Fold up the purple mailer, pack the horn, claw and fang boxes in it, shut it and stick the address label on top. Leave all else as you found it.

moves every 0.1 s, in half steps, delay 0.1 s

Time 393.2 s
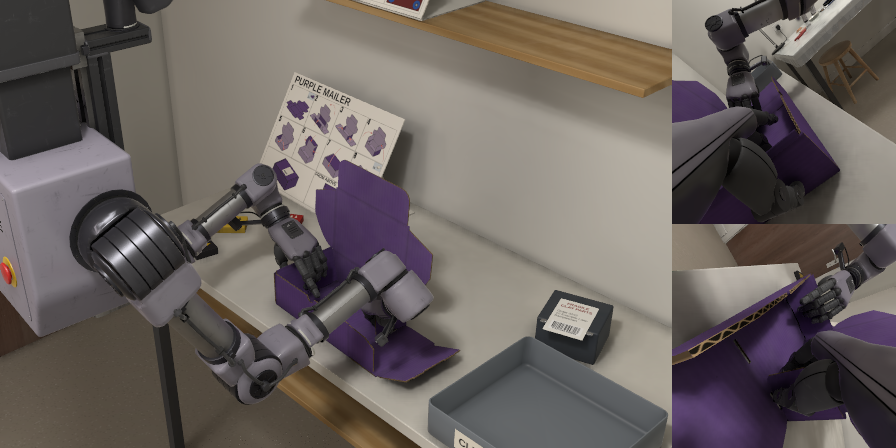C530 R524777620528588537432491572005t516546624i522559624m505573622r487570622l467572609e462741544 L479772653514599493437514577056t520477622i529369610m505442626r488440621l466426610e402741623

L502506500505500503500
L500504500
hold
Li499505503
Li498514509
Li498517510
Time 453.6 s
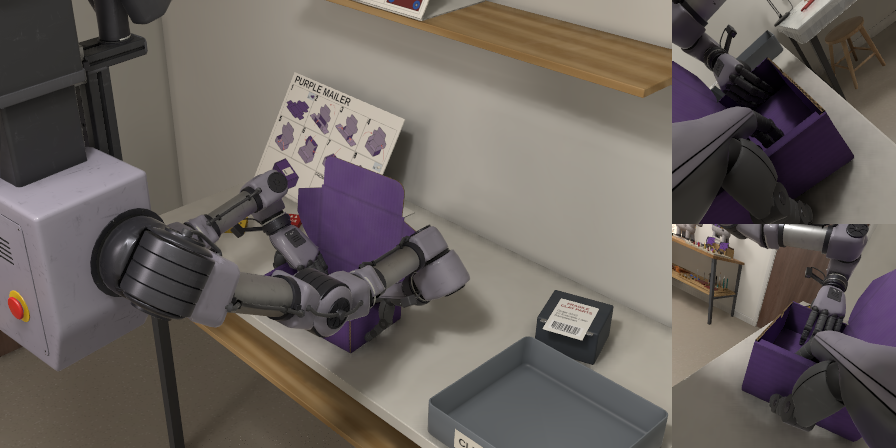C530 R513776615468594490428483567004t518538622i521557624m505558624r488558621l468564609e491715553 L477778655505600499427504568070t517498624i524412625m505413625r486417622l465418609e410726612

R494520491 L492524491
R496514493495506507500 L493508493
R499506494497508505500 L493492493
R499504496497508505500 L494472499500502500500
R502502500m500499499 L501456506501504494500t499499500i500497500m500497500r500496500l500499500
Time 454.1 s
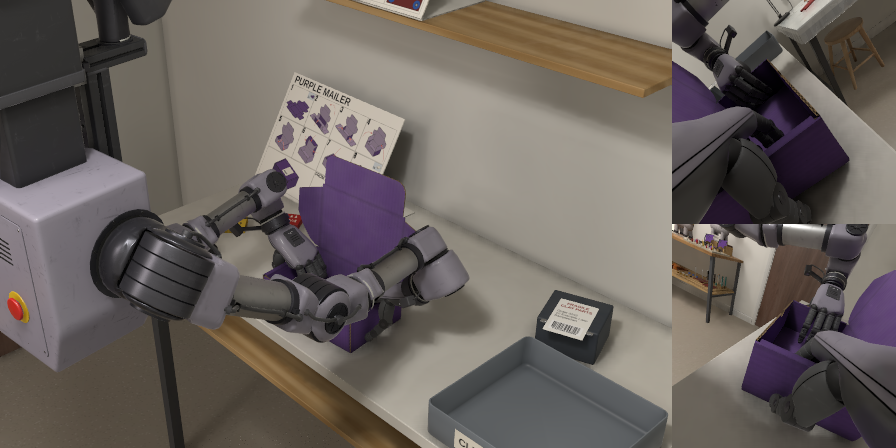C530 R513776614469595491429483568005t518538622i521558625m505558624r488558621l468564609e491717552 L476775654504600499427504568069t516497624i524413626m505412625r486417622l465418609e410727611

R502502502499506504500t499510497r500499500 L506444521499506486500m500498500r499492500l498492500
R503502504499508504500t500511497m500497499 L508438529496508478500t499500500i500497500m500498500
R505502505498508502500 L507434533493510475500t500501500
R508502509498508502500 L503432536492510473500l500499500
R510502508500510502500i499491497 L488436543491508475500
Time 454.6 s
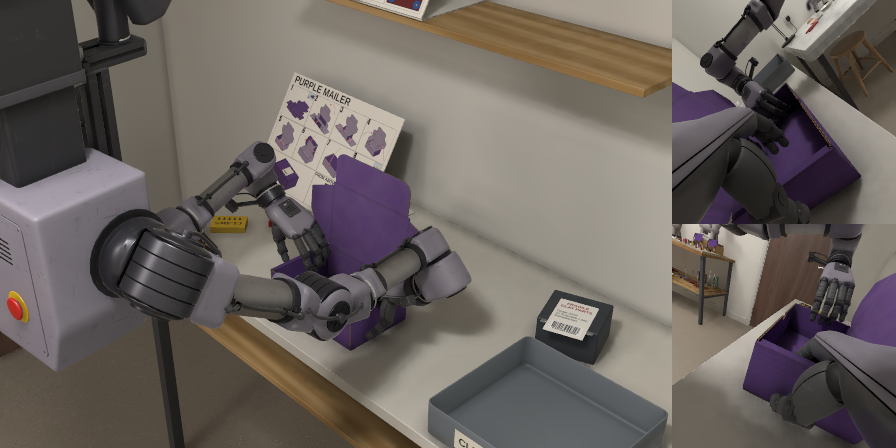C530 R514776616467594492433482572005t518539623i521559625m505558624r488558621l468564609e492716552 L479760660520598495433517572072t515497624i524410626m505410625r485410622l463411609e408724618

R510504508500510502500 L471446549487506478500
R506504507 L464458546487504484500
R503502505498504500500 L468470535487502488500
L482484520
L493498506
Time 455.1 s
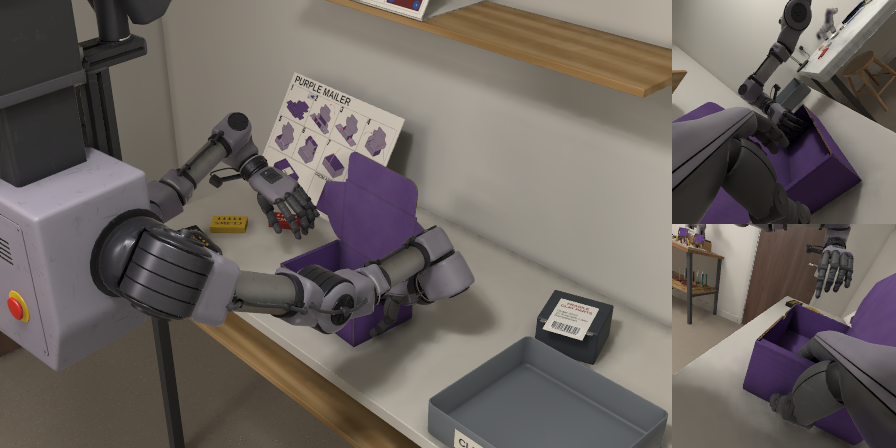C530 R516775618466594494437482575005t518539623i521559625m505558624r488558621l468564609e493713553 L473748670535593485440534572073t515498624i524410626m505410625r485410622l463409609e400718631

hold
hold
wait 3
L502504498
hold
hold
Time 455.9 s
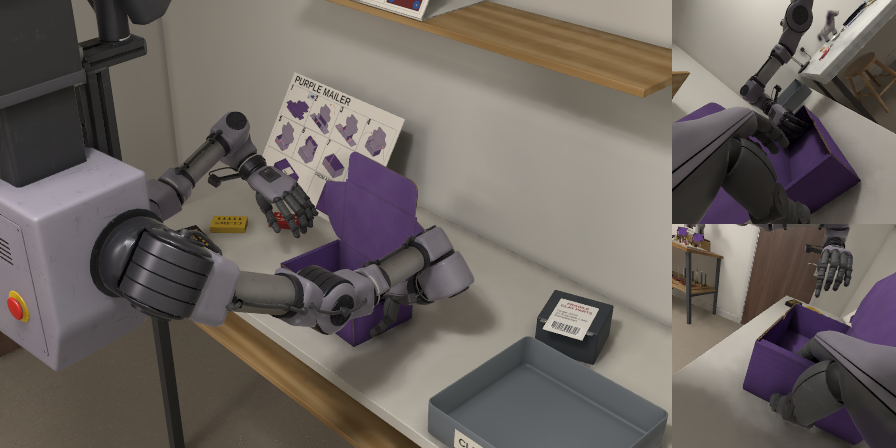C530 R516775618466594494437482576004t518539623i521559625m505558625r488558621l468564609e493713553 L473748671535592485440535572073t515498624i524410626m505410625r485410622l463409609e400717632

hold
Rt501508497i499493497l499500500
Rt500503499i500497499m500499500
Rt500499500i500501500m500501500r500501500
Rl500501500
Rt500499500i500501500m500501500r500501500
Rt500499500i500501500m500501500r500502500l500502500
Rt500497500i500503500m500503500r500504500l499504500
Rt499491501i501508500m500507500r499508500l499507500
Rt498489501i501508500m500508500r499509500l498508500
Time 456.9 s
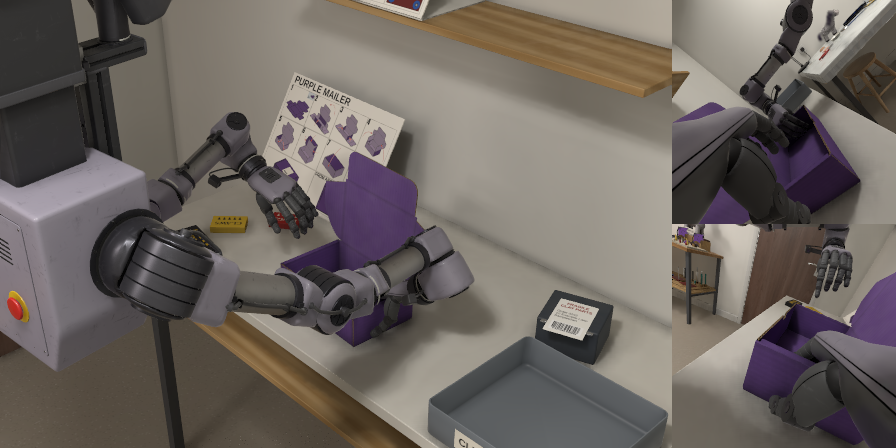C530 R516776618466594494437482576010t518536623i522562625m505561625r488561621l468567609e493713553 L473748671535592485440535572073t515498624i524410626m505410625r485410622l463409609e400717631

Rt498491501m500507500l498509500
Rl499507500
Rt499498500l499505500
R500502500502500498500t499499500l500502500
R501494504507498486500t499499500
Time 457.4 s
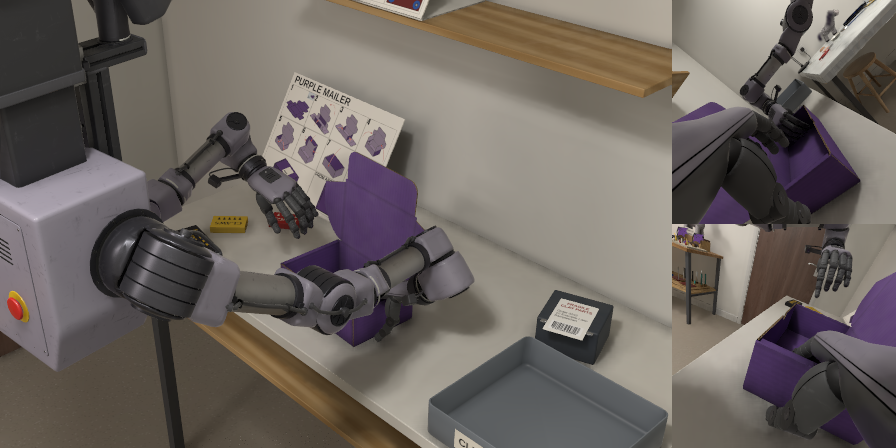C530 R516776618466594494437482576030t516525624i523570625m505570625r487570621l465579609e493713553 L473748671535592485440535572073t515498624i524410626m505410625r485410622l463409609e400717631

R501486506513498475500l500498500
R502474508518498470500l501496500
R504464507523500471500l501495500
R506446507526500476500l501496500
R505430503529498482500l501496500 L500500500
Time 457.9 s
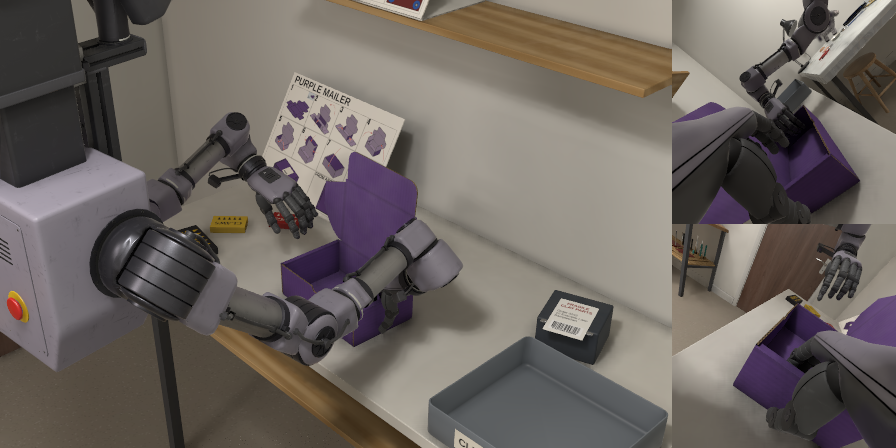C530 R518769620489599509433485573031t515524624i523570625m505570625r487570621l466575609e483728546 L473748671535592485440535572073t515498624i524410626m505410625r485410622l463409609e400717631

R511420494531498490500
R519422484528498498500l501498500
R527432474524498505500
R531446471518496511500
R525464474513496512500
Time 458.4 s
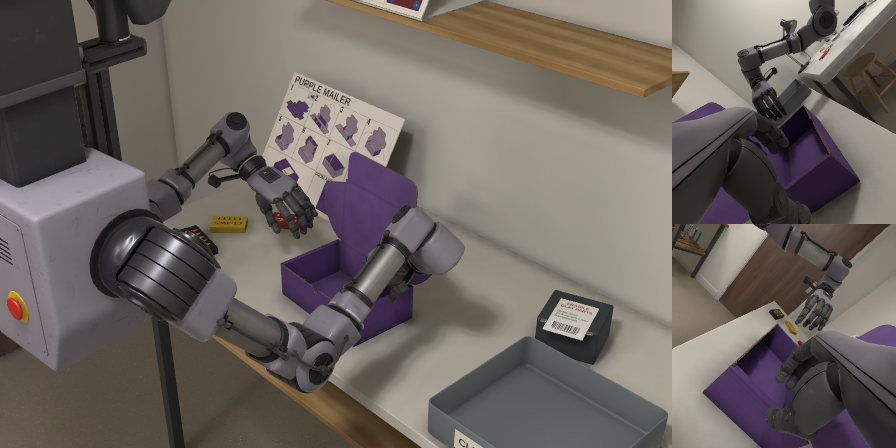C530 R522752618494595531431474567031t515524624i523570625m505570625r487570621l467572609e486731538 L473748670535592485440535572073t515498624i524410626m505410625r485410622l463409609e400717631

R514486487
hold
hold
hold
hold
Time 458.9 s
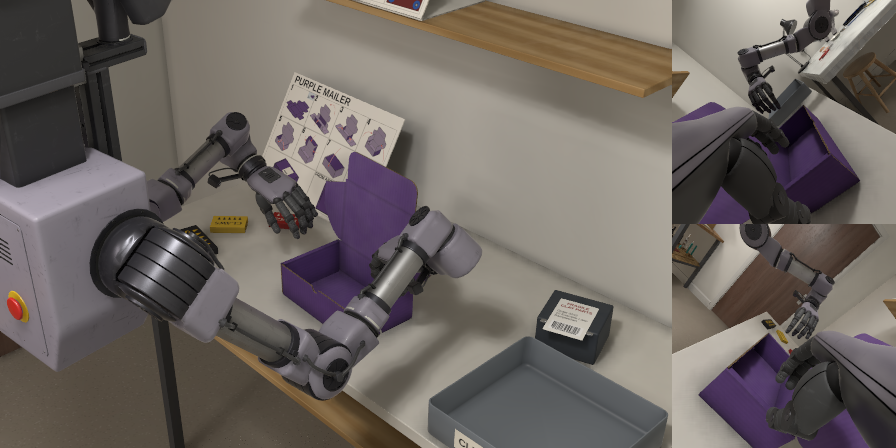C530 R525747615489593536431467565031t515524624i523570625m505570625r487570621l467571609e491730533 L473748671535592485440534572073t515498624i524410626m505410625r485410622l463409609e400717631

hold
R500500502
hold
R500500502
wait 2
R498496488500502502500t500496500i500504500m500504500r500504501l499503500 L490500522497482505500t500503500i500496500m500496500r500496500l499497499
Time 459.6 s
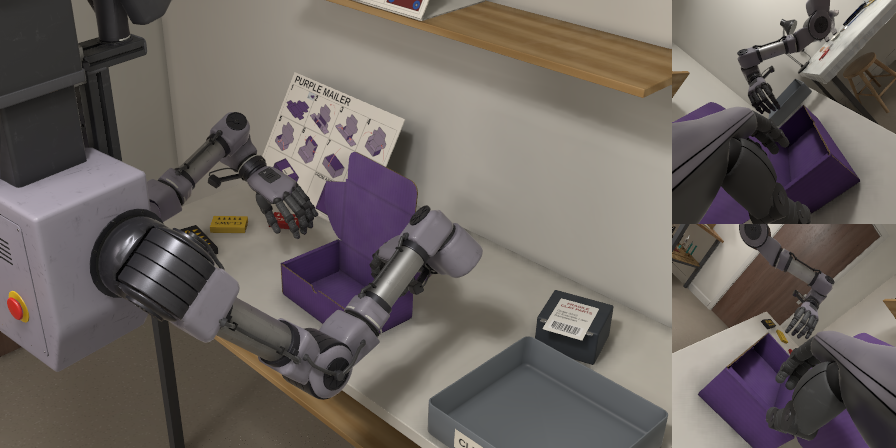C530 R525747615488593536431467565031t515524624i523570625m505570625r487570621l467571609e491730533 L473748670535592485440535572073t515498624i524410626m505410625r485410622l463409609e400717631

R493494477t500492500i501508500m500507500r499508501l499507500 L479500547496464509500t500507500i501493500m500493500r499493500l499494498
R489492464499504504500t500490500i501510500m500510500r499510500l498507500 L464504564495448513500t500508500i501492500m500492500r499492500l499494497
R485488456499504504500t500490500i501509500m500509500r499509500l498509500 L456506566495442513500l499496498
R485484444497506507500t500494500 L445504562495438515500
R483484436497506507500 L433506550495438515500m500499500
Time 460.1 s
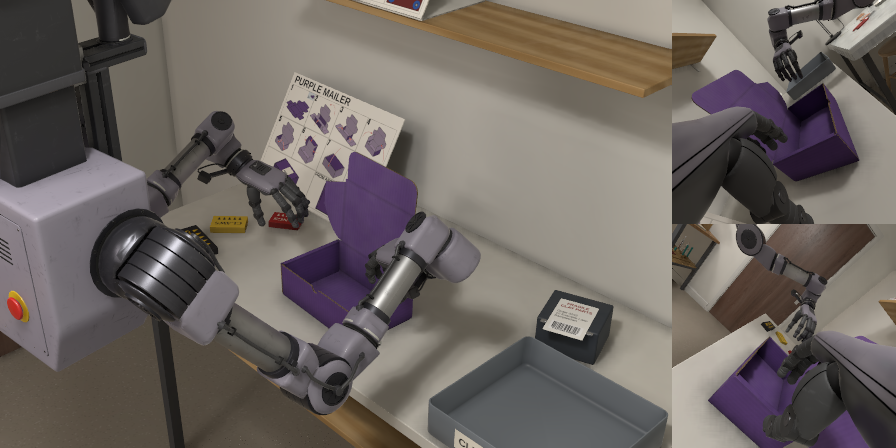C530 R523745609488593536434465567052t515514624i524580625m505580625r486580622l465580609e491734526 L466749683531595492417531547089t515506624i525401626m505401626r485401622l462406607e392721633

R484482434498506509500 L411508534493438514500
R482482432498506509500 L394512520495440513500
R480482431498506509500 L383512505495444513500
R480482431498506509500 L378512494495448513500
R482482432500506508500 L378512490495450513500
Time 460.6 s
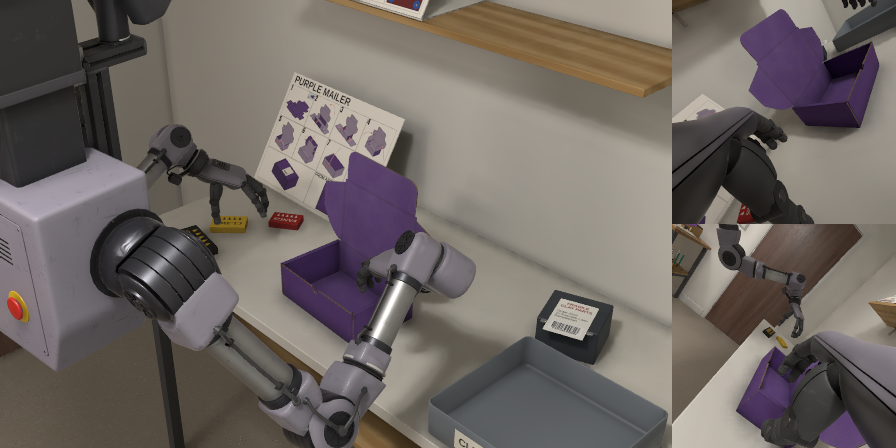C530 R518740591484592535440463571057t515511624i524583625m505583625r486583622l464584609e494737504 L442751691520598501402520495090t515506624i525401626m505400626r485401622l462405607e368733627

R482482430500506508500 L376512493495448513500
R481482435498504509500 L380512492494450511500
R483482436497504507500 L376512493495450513500
R485486446499504506500 L382512493495452513500
R488488453499504506500 L391510496494454511500
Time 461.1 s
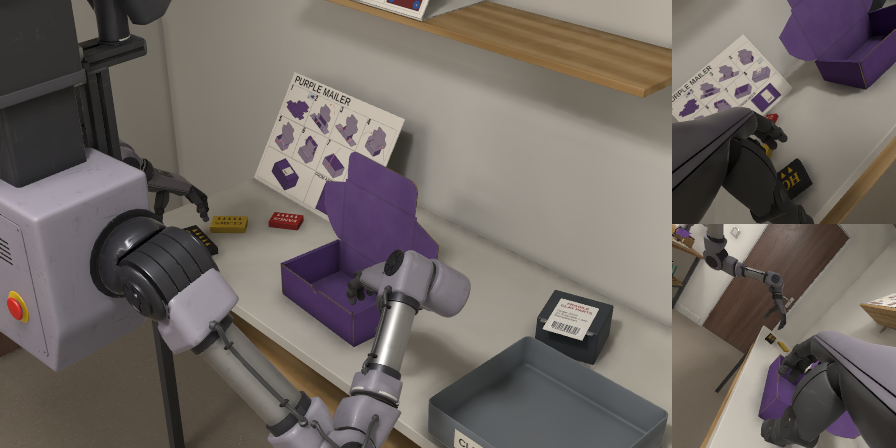C530 R512735572480592534447460575057t515511624i524583625m505583625r486583622l464584609e502724470 L406754689506600502415507447090t515506624i525401626m505400626r485401622l462405607e324728620

R491490465499504504500 L413508495496462509500
R493494477498502502500 L440506498497474507500
R497496486 L469504498496486503500
R499498496500500502500
R500500500
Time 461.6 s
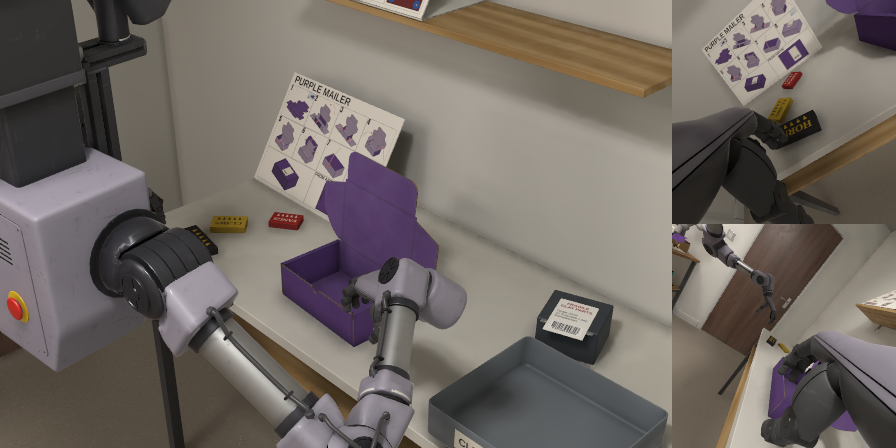C530 R510733565478592534449460576057t515511624i524583625m505583625r486583622l464584609e505713459 L389756688500600500431500428090t515506624i525401626m505400626r485401622l462405607e308714620

hold
hold
hold
L498498502
hold
hold
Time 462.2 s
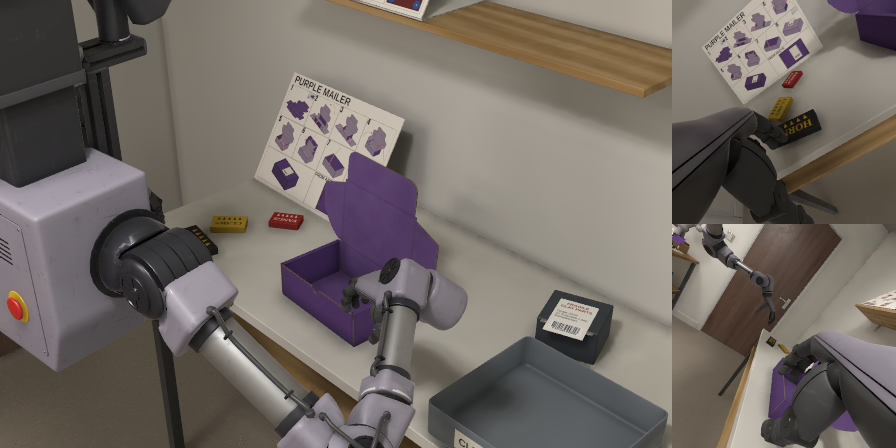C530 R510733565477591534450459576057t515511624i524583625m505583625r486583622l464584609e505713459 L389756688500600500431500428090t515506624i525401626m505400626r485401622l462405607e307714620

hold
B500501499
B501507490
B503519473
B505532454
B507541442
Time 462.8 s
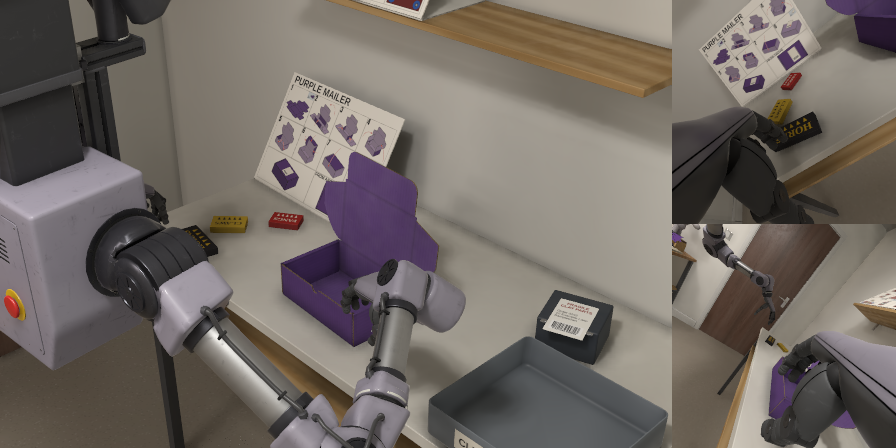C530 R510733564479591535452459578057t515511624i524583625m505583625r486583622l464584609e500713458 L393756690500600499429500430090t515506624i525401626m505400626r485401622l462405607e308713626

B507544437
B507543439
B506537447
B504527462
B502513482
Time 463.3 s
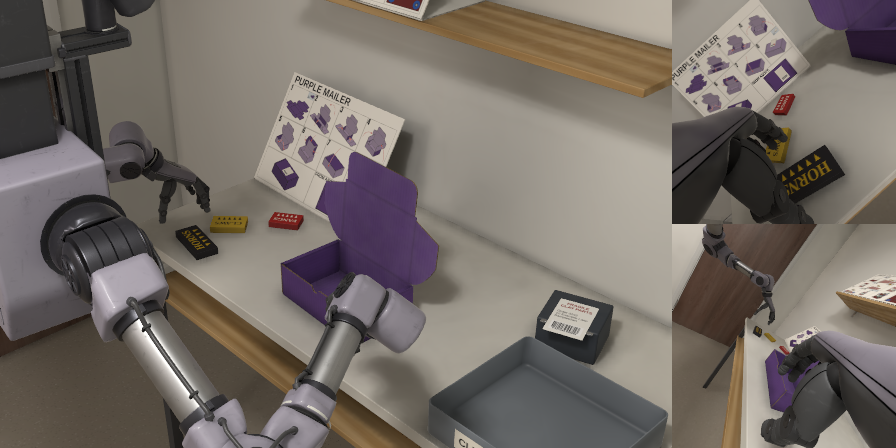C530 R501733557486591539470459586057t515511624i524583625m505583625r486583622l464584609e470713455 L413755706500600500416500446090t515506624i525401626m505400626r485401622l462405607e318714660

hold
hold
hold
hold
hold
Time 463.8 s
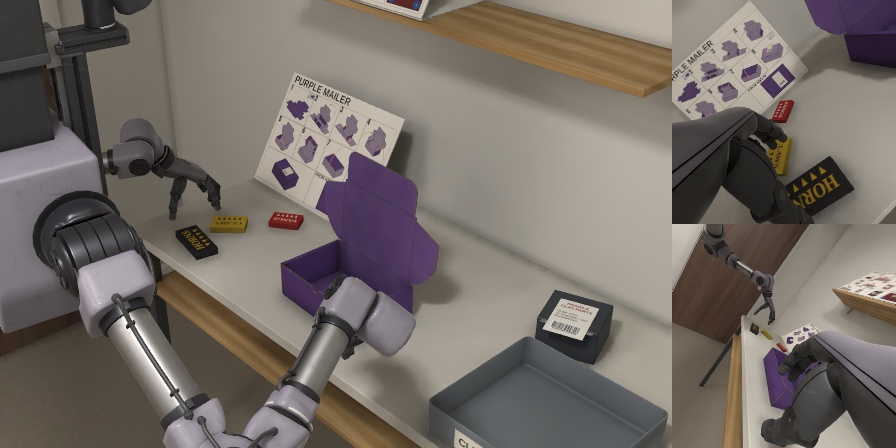C530 R500733556488591539472459587057t515511624i524583625m505583625r486583622l464584609e466713455 L417756708500600500414500449090t515506624i525401626m505400626r485401622l462405607e320713665

hold
L498522502t500497500i500502500m500502500r500501499l501504502
L499544504t500493500i500505500m500506500r500505499l501506502
L499560504500498500500t500490500i499508500m500509500r501508500l501505502
L499562504t500495500i499508500m500504500
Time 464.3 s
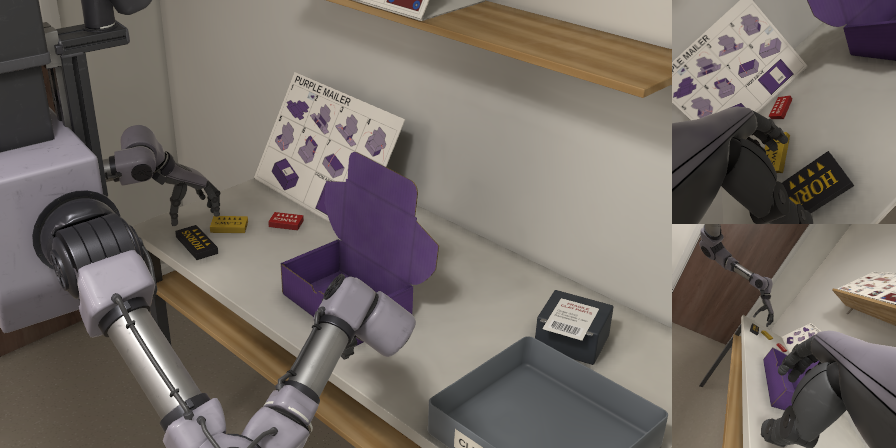C530 R500733556488591539472459587057t515511624i524583625m505583625r486583622l464584609e466713455 L417761708500600499414500449081t515501624i525405626m505405626r485404621l463412609e321718662

L499558504t500496500i500503500m500505500r501506500
L500550502t500499500i500499500m500500499
L500542500t500490500i500502500m500503500
L500538500t500499500i500500499m500501500
L500524500t500499500i500499500m500501500
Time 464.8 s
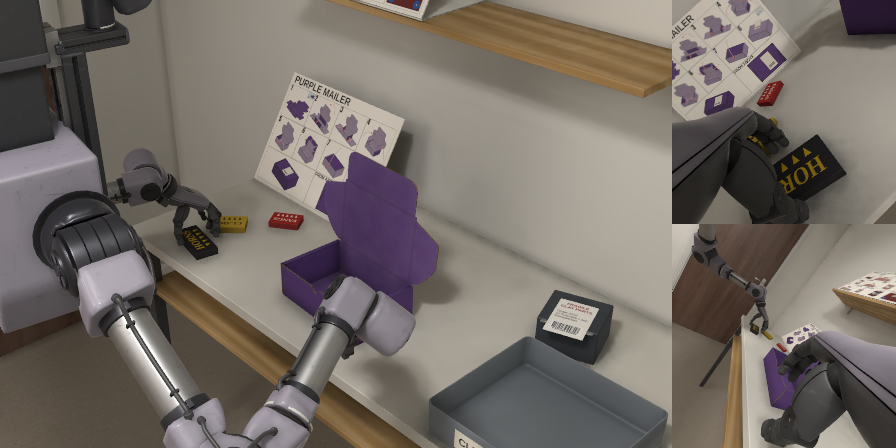C530 R500733556488591539472459587057t515511624i524583625m505583625r486583622l464584609e466713455 L417775709500600499414500448066t515492624i524411626m505410625r485411621l463411609e327729654

Lt500503500i500501500m500501500
hold
hold
Lt500497500i500501500m500503500r500504500l501503500
Lt500496500i500504500m500505500r500505500l501505500
Lt500496500m500505500r500505500l501504500
